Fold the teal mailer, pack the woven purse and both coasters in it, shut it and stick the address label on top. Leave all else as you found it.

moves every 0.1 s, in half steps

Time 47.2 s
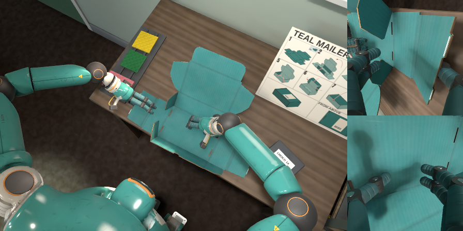C572 R505752313463591518417459539047t500468645i512533646m488533646e557672240 L453747336560573468436568535079t500549646i512453647m488452646e356673327

R496532492 L537500482494500490500
Rt500482503 L537498482496498494500
L537496482498500496500
L537492482
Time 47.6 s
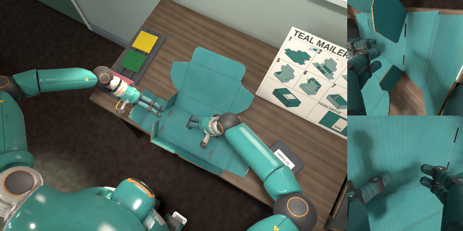C572 R505752313464591518417459539047t500469645i512533646m488533646e557672240 L460747332564569466439572532082t500551646i512453647m488452646e360675328

L537484482500500502500
L535472483502500504500t500497500
L533466483502500506500
Rt500481502 L535466483t500497500
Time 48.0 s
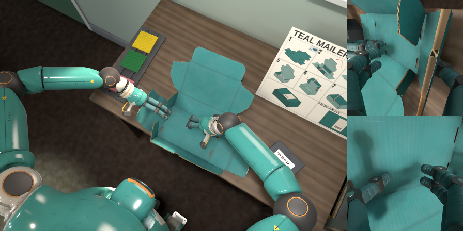C572 R505752313464591518417459539047t500469645i512533646m488533646e557672240 L467741328562571467437570533082t500551645i512453647m488452646e365671330

L535468483500500500500t500496500
L535474483496500494500
L535482483495500488500t500495500
L535490483493500486500
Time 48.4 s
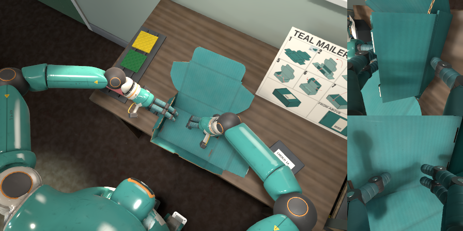C572 R505752313463591518417459539048t500468645i512533646m488533646e557672240 L475736324565568466440573532082t500551645i512453647m488452646e368671331

L527494487493500488500
L502498502494500492500t500494500
L477498515
Rt500481503 L457498526502500504500t500494500
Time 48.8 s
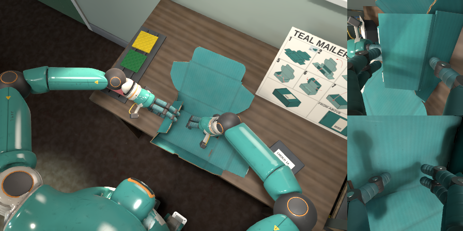C572 R505752313463591518417459539048t500468644i512533646m488533646e557672240 L475734324569562464445578529079t500548645i512453647m488452646e366674330

L447494532506500510500
R496528490 L449488532511500520500
R498520490 L453480528515500529500t500499500
R500506488500504506500 L463462522517500533500t500503500
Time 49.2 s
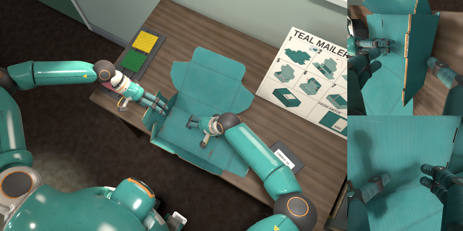C572 R505751313463591518417459538049t500467645i512533646m488533646e557672240 L464731330560574469435567535076t500545645i512453647m488452646e361664329

R505488482498510506500t500478501i500504500m500505500 L477448513517500533500t500499500i500504500m500504500
R519472475494526510500t500470497i500513500m500513500 L506442496517500531500t500490500i500511500m500512500
R529458469489544516500t500468494i500519500m500520500e530468451 L533448479515502531500i500511500m500512500
R533452465487552519500t500493498e532460443 L564480465511500524500t500498500i500501500m500502500
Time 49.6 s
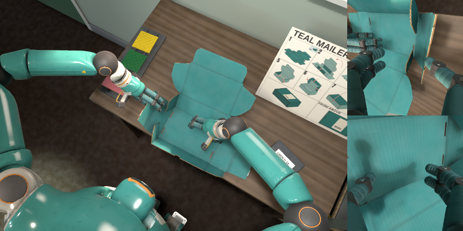C572 R508745309461590522429456556090t500437644i512544647m488544647e562667233 L464719330540589479421545542061t500539645i512461647m488461647e368651331

R536454463487554517500t500507501i500509500m500509500 L584512455509500516500t500493499i500506499m500506499
R534462459485554517500t500513502 L590540450505500512500t500497500i500504500m500503500
R532462459485556517500 L586548454504500506500t500496500i500505500m500505500
R528476451485554519500 L562568463504500502500t500493499i500506499m500506500
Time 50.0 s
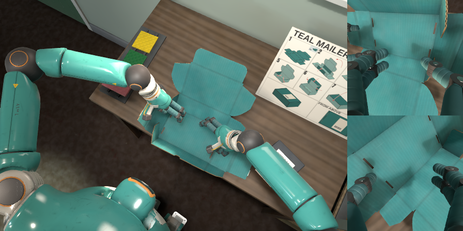C572 R515736302461587529459456580092t500443645i512552647m488553647e569659220 L480724322532593484418536544053t500535645i512465647m488465646e392652335

R522488441485554519500t500502500 L539584476504500498500t500483496i500513497m500513498
R519498435485554517500t500501500e515474433 L523594485502500494500t500501500i500501500m500500501
R517502433485554517500e511472432 L516594489502500492500t500507502i500496501m500497501
R517504431485556517500 L510580492
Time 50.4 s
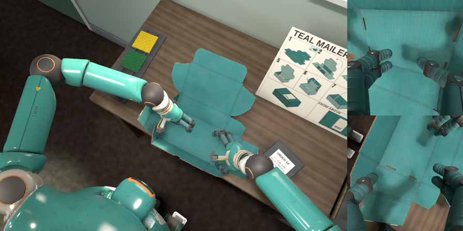C572 R521733289463586536502462593090t500446645i512553647m488553647e573653204 L489742317533593486418536545039t500527644i512472646m488471646e401663335

R517504435485554517500 L506560496500500496500t500504501
R514516445487546515500 L502542498i500499500
R510530456490534512500 L500528498m500499500
R505550476494520508500 L498520500
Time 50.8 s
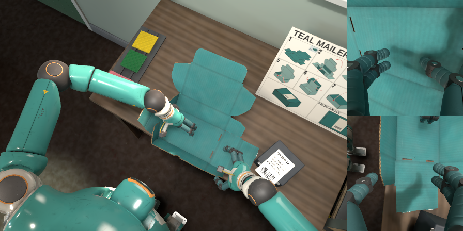C572 R524736275468585541542474587090t500446645i512553647m488553647e573651192 L490752316536593487419537545048t500532645i512467646m488468647e402668334

R502562494 L500518498t500503501
R502544502
Lt500506502
hold
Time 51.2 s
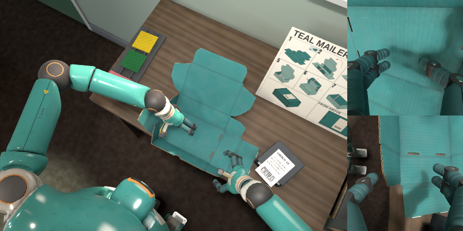C572 R524745274468585541545475586090t500446645i512553647m488553647e574656194 L490753316535593487419536546047t500531644i512467646m488467647e402668334

R500500500 Lt500507503
L502516498498500498500
Lt500508503
hold
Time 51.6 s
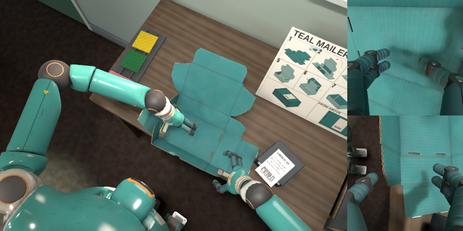C572 R524745274469585541545475586090t500446645i512553647m488553647e574656194 L490752316534593488419536546047t500531645i512467646m488467647e402668334

Lt500509502
R504500502
R504500504 Lt500510502
hold
Lt500510503
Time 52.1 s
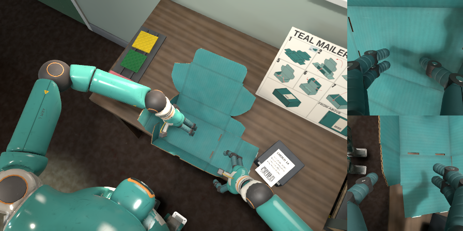C572 R525745274468585541545475586090t500446645i512553647m488553647e574656194 L490752316534593488419536546048t500532645i512467646m488467647e403668334

Lt500510503
Lt500511503
R510510508 Lt500511502
R521528519
R527530529 L498522500t500511502
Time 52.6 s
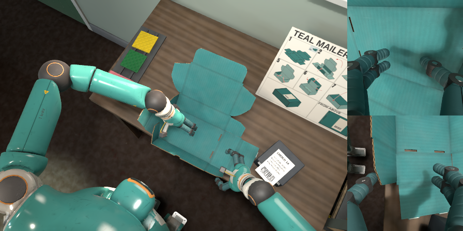C572 R526747276468585541545475586090t500446645i512553647m488553647e574658195 L490752316534593488419536546049t500533646i512467646m488467647e403668334

R528514539
R524496545e497498532 L498524500t500512502
R520484549
R508480552
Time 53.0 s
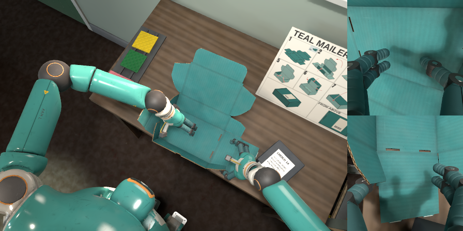C572 R531747286468585541545476586091t500445645i512553647m488553647e573658202 L490752316534593488419536546049t500533646i512467646m488467647e403668334

R492484554 Lt500512501
R476490551 Lt500513501
R464498543
R457506532t500501501 L498522500
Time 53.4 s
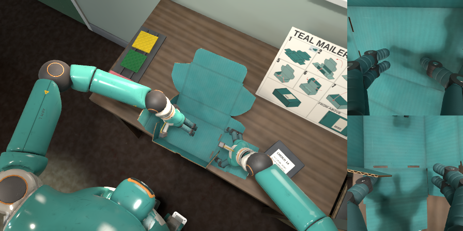C572 R525745296468585541545475586090t500446645i512553647m488553647e572660211 L490752316534593488419536546049t500533645i512467646m488467647e403668334

R449514520500500500500t500501501
R452520510e491510536 Lt500512502
R460520504
R486510503
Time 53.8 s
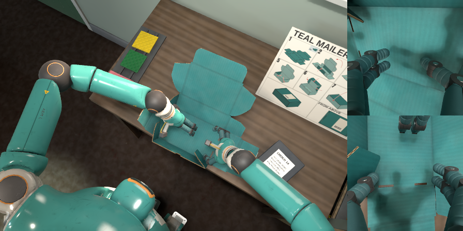C572 R516749298468586541545475586088t500447646i512553647m488553647e569662219 L490752316534593488419536546049t500533645i512467646m488467647e403668334

R524496503
R554486500t500499499 Lt500512503
R572480495498500502500t500498499
R577470487490500506500 Lt500511503
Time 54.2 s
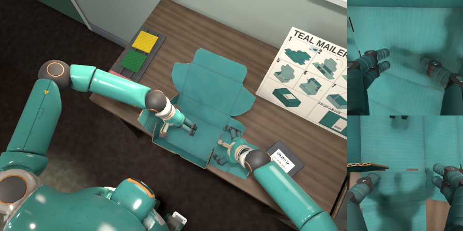C572 R528745297467586539545477586090t500446645i512553647m488553647e571660214 L490752316534593488419536546049t500533645i512467646m488467647e403668334

R575456481480500509500
R575454481473500515500
R581464489471500521500
R576482507473500521500
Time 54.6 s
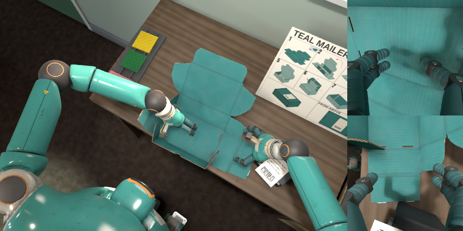C572 R545736293457587523547500588090t500445645i512553647m488553647e572658209 L490752316534593488419536546049t500533645i512467646m488467647e403668334

R563502533475500521500
R546518548479500519500e472538589 Lt500511502
R524532551483500513500
R504542548490502508500
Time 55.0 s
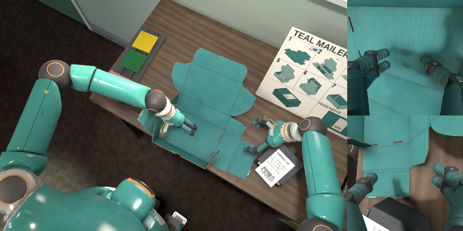C572 R552739301446583511545518587090t500445645i512553647m488553647e566666226 L490752316534593488419536546049t500533645i512467646m488467647e403668334

R482550537494502504500
R475546525
R483526513
hold
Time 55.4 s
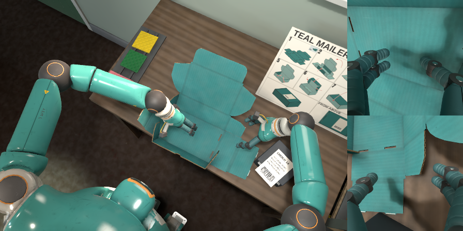C572 R547747306445583509545521587090t500445645i512553647m488553647e561673234 L490752316534593488419536546049t500533645i512467646m488467647e403668334

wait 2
Lt500511501
R502504502
hold
R502504502
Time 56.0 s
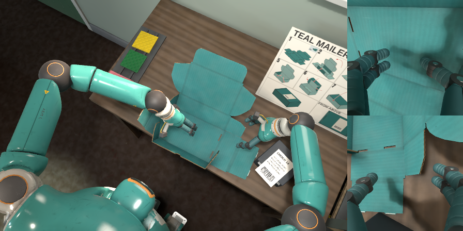C572 R547747306445583509546521587090t500445645i512553647m488553647e561673234 L490752316534593488419536546049t500533644i512467646m488467647e403668334

hold
hold
R483508487498500502500 Lt500510503
R465514473494500502500
R464508462494498500500
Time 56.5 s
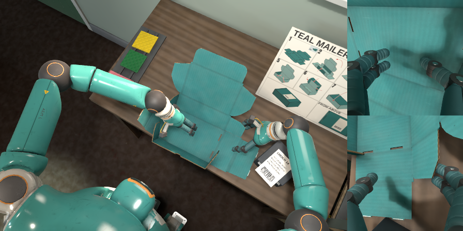C572 R543749303444583508545523586090t500445645i512553647m488553647e563673231 L490752316534593488419536546049t500533645i512467646m488467647e403668334

R466496461494498496500e519470469
R463484466494498494500
R459478472494498494500
R453482486496498494500 Lt500511502
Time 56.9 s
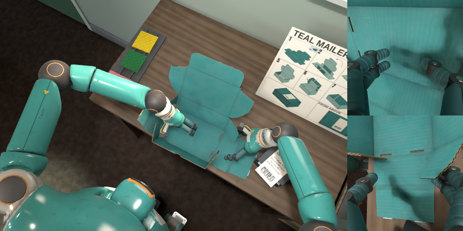C572 R535746295448585504546524586091t500445645i512555646m488553647e567666225 L490752316534593488419536546049t500533645i512467646m488467647e403668334

R446488500496496494500i500497500
R445496512
R447504522
R453514530498500500500i500497501e480504539
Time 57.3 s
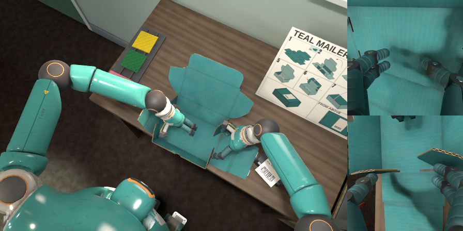C572 R524745297451587502545524586090t500446645i512553646m488553647e565664229 L490752316534593488419536546049t500533645i512467646m488467647e403668334

R463520534
R473522533t500501501
R487518523i500501500
R506502496 Lt500511503
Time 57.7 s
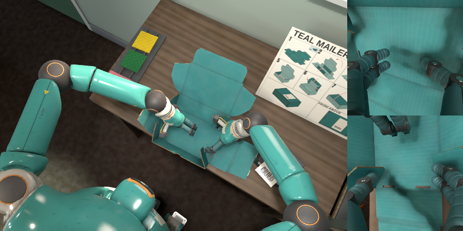C572 R517748303451587501545524586088t500446646i512551647m488553647e561667236 L490752316534593488419536546049t500533645i512467646m488467647e403668334

R523486467i500502500
R542480454502500500500i500502500
R556480454506500498500t500496500i500506500m500504500
R568478463514500495500t500487500i500514500m500513500e529470431
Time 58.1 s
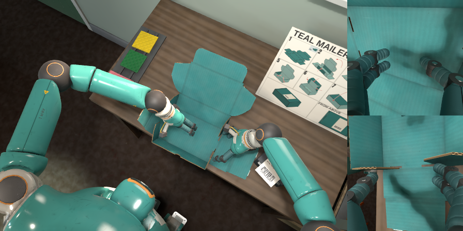C572 R525744294452588503546522586091t500446646i512553647m488554647e567663225 L490752316534593488419536546049t500533645i512467646m488467647e403668334

R575478471524500491500t500483500i500516500m500516500 Lt500511502
R577496471526500489500t500486500i500513500m500512500
R573516469524500491500i500509500m500509500
R547514482514500495500t500495499i500505500m500505500
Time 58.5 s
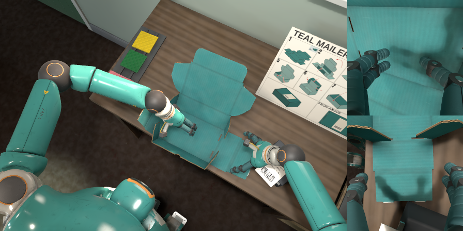C572 R543744287458588522547500588126t500428646i512572647m488572647e572660209 L490752316534593488419536546049t500533645i512467646m488467647e403668334

Rt500498499
hold
Lt500511501
R502502502
hold
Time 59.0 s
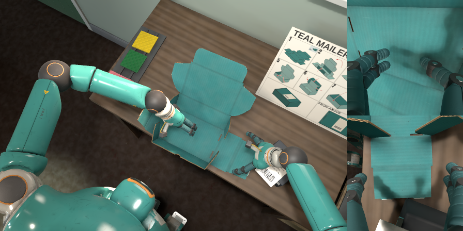C572 R544744287459588522546500589126t500426645i512573647m488573647e572660207 L490752316534593488419536546049t500533645i512467646m488467647e403668334

Rt500498499i500501499m500501499
Rt500490495i500509495m500509495
Rt500481488i500520489m500520489
Rt500476483i500525484m500525484
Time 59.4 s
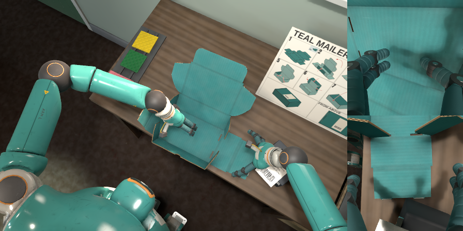C572 R544744287459588522546500589126t500413638i512587640m488586640e572660207 L490752316534593488419536546049t500533644i512467646m488467647e403668334

Rt500481485i500520486m500520486 Lt500511503
Rm500512491
hold
hold
Ri500501499
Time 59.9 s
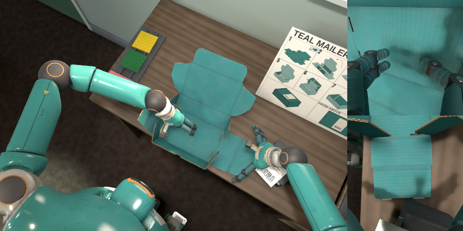C572 R544744287459588522546500589126t500398626i512602629m488602628e572660207 L490752316534593488419536546049t500533645i512467646m488467647e403668334

R496512510502498504500
R483528523506492510500 L498524500
R475540533507488516500 L498526500
R472544537507488516500 L498528498t500512502
